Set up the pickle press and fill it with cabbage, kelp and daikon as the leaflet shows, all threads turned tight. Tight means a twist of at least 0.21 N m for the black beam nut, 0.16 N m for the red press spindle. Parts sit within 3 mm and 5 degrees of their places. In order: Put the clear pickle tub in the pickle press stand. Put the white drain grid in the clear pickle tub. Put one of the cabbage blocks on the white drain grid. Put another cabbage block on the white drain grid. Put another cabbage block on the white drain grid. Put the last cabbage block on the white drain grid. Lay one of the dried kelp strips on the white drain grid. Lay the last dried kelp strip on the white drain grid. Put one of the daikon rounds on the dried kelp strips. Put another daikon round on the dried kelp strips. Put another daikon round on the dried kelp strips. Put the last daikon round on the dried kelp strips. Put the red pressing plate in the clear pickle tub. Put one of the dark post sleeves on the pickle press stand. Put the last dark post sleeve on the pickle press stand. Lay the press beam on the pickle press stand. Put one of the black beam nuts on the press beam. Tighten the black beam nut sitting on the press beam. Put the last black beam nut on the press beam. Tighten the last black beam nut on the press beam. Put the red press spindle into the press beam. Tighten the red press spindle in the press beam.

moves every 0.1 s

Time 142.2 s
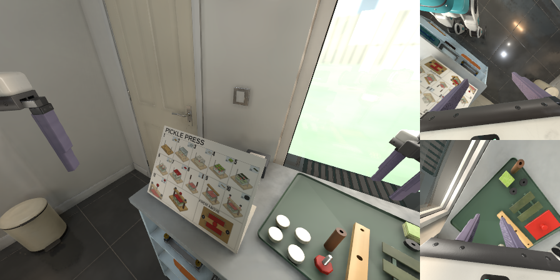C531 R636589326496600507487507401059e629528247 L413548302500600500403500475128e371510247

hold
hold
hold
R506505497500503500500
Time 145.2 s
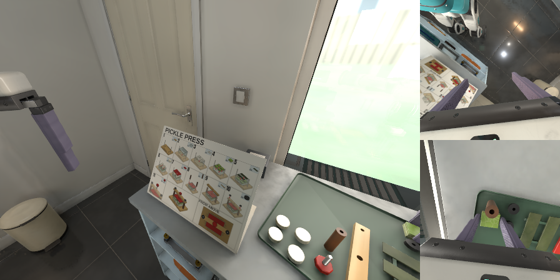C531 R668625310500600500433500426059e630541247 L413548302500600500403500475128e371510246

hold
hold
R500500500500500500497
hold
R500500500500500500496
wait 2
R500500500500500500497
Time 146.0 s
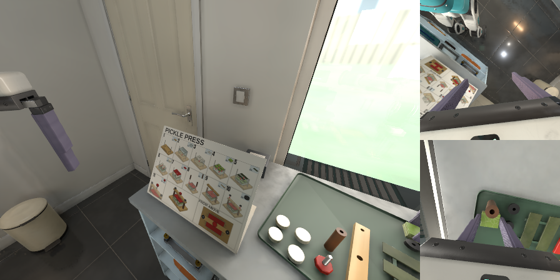C531 R668625310500600500433500426055e630541247 L413548302500600500403500475128e371510246

hold
hold
R500500500500500500497
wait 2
R500490500
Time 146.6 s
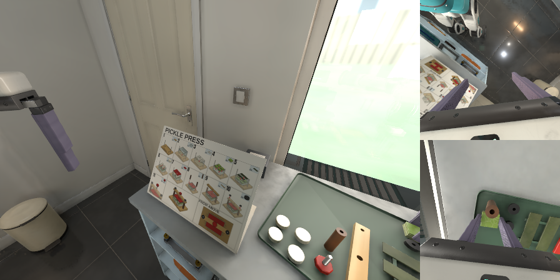C531 R668624310500600500433500426052e630541247 L413548302500600500403500475128e370510246

R500479500
R500467500
R500460500
R500456500e500484498
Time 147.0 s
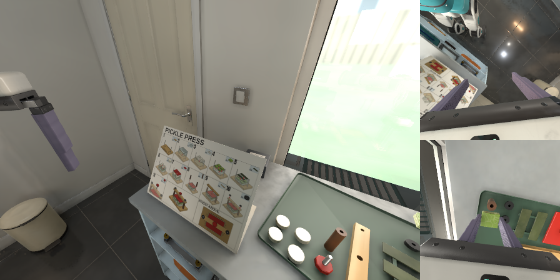C531 R668609311500600500433500426052e631537245 L413548302500600500403500475128e371510246

R499456500499499500500e498483501
R492465506499494500500
R484476512499488500500
R477483518498485500500
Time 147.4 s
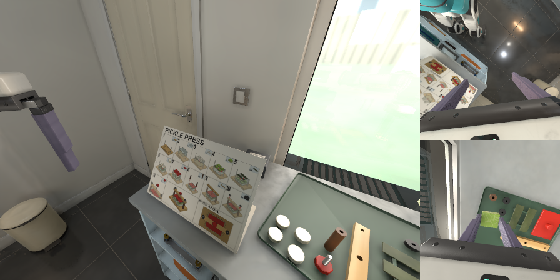C531 R663595314500600499442500418052e629531247 L413548302500600500403500475128e370510246

R472486521498484500500
R469489523499483500500
R468491524499482500500
R468492524499483500500
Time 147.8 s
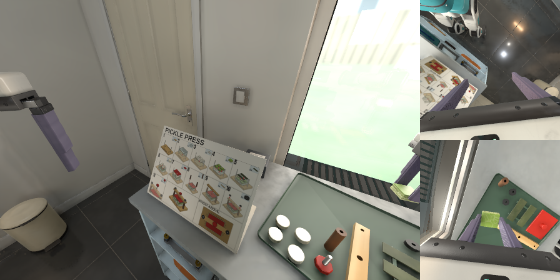C531 R650590325501600497466498406052e625528254 L413548302500600500403500475128e370510247

R469492524499483501500
R470493523499484501500
R472493521499485500500
R479494516499489500500
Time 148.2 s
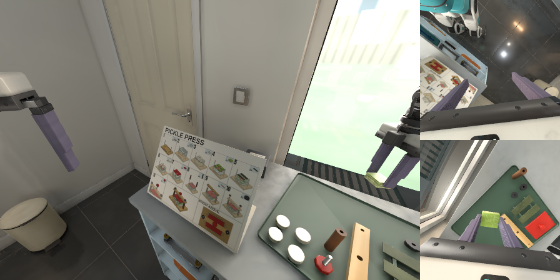C531 R637587334501600496489496401052e619526263 L413548302500600500403500475128e371510246

R486496510500493500500
R494499505500496501500
hold
R500500500500500500500
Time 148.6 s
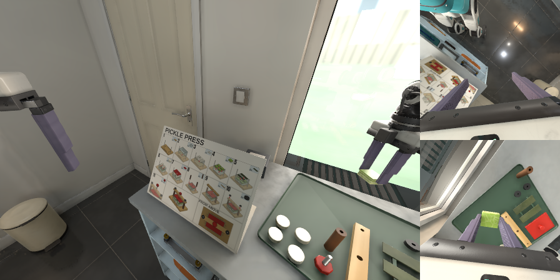C531 R635587336501600495494495400052e616526267 L413548302500600500403500475128e370510246

hold
hold
B500500501
B500500506
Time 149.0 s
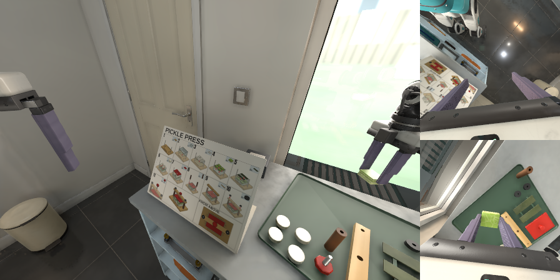C531 R635586336501600495494496400052e617526266 L413548302500600500403500475128e370510247

B500500516
B500500528
R498500501 L499500499 B500500540
B500500550
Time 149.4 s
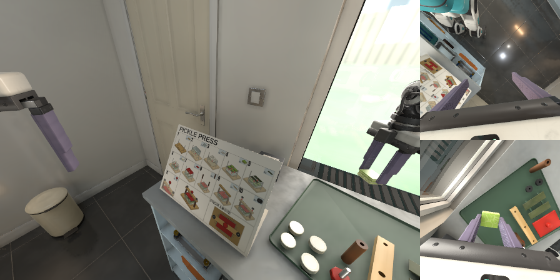C531 R634587336501600495494496400052e618526264 L413548301500600500403500475128e371510249

R499500501 L499500500 B500500558
L499500500 B500500565
B500500571
R499499500 B500500575
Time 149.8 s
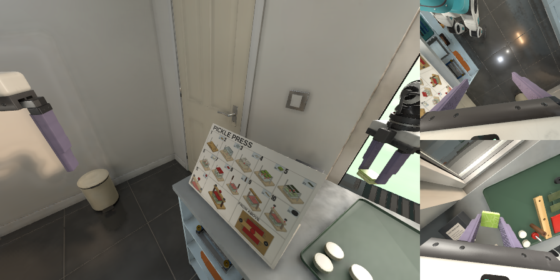C531 R634587337501600495494495400052e618526263 L412548301500600500403500475128e371510250

B500500576
L500500499 B500500576
B500500575
B500500571
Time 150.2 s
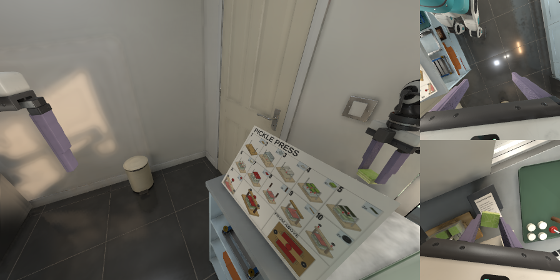C531 R634586337501600495494495400052e618526264 L413548301500600500403500475128e371510250

B500500565
L500500500 B500500558
B500500550
R501500500 B500500540
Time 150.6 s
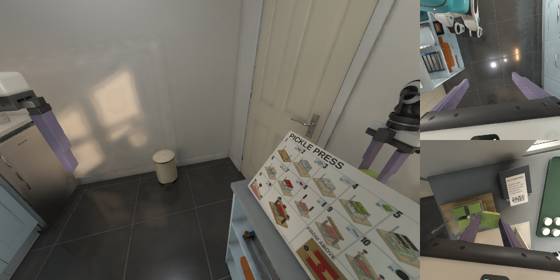C531 R634586337501600495494495400052e617526265 L412548301500600500403500475128e371510248

L501500501 B500500529
R501501499 B500500518
R502501498
R502500499 L501500500
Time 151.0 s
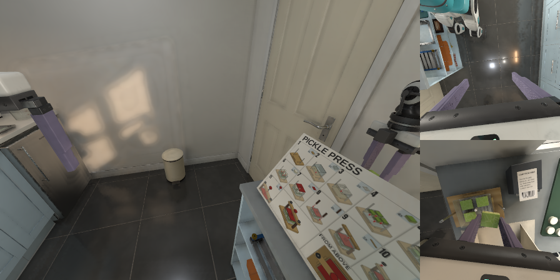C531 R635587336501600495494495400052e617526266 L413548302500600500403500475128e370510246

hold
hold
hold
R498505502500497500500
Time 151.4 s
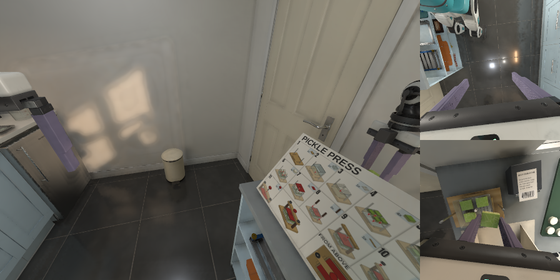C531 R635587336501600496494496400052e617526266 L413548302500600500403500475128e370510246

R496511504499493500500
R493517507499489500500
R491520508499486501500
R490521508499485501500
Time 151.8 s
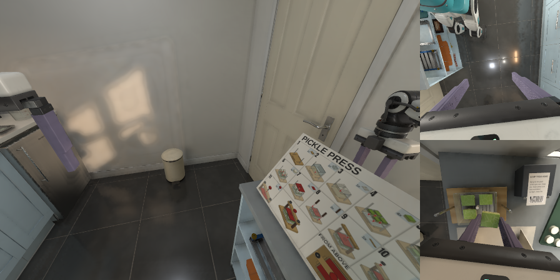C531 R631595339501600494512494401052e615529269 L413548302500600500403500475128e370510246

R491520509499487500500
R493516507500490500500
R495510504500493500500
R499505501
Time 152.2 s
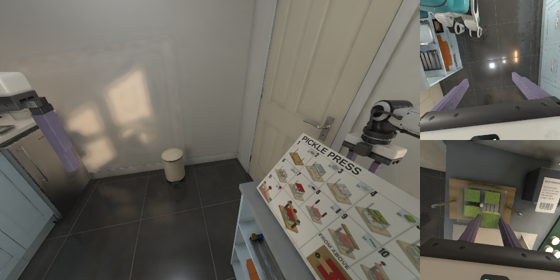C531 R629601342502600493526493404052e612532272 L413548302500600500403500475128e370510246

R500501501500499500500
hold
hold
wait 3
R499502500
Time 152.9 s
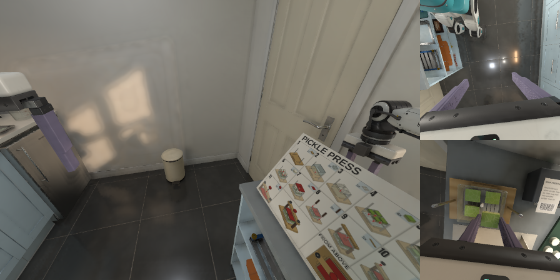C531 R629601342502600493526493404052e612532273 L413548302500600500403500475128e370510246

R498504501
R499508500
R499512500
R500516499
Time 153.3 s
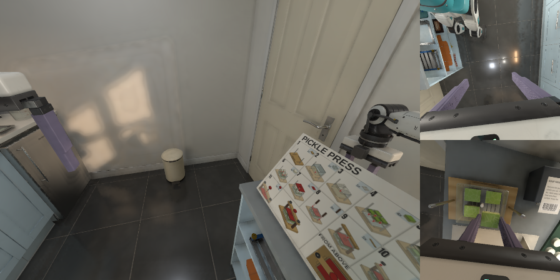C531 R628604342502600493526493404052e612533273 L413548302500600500403500475128e370510246

R500519498
R501523498
R501526498
R501521499
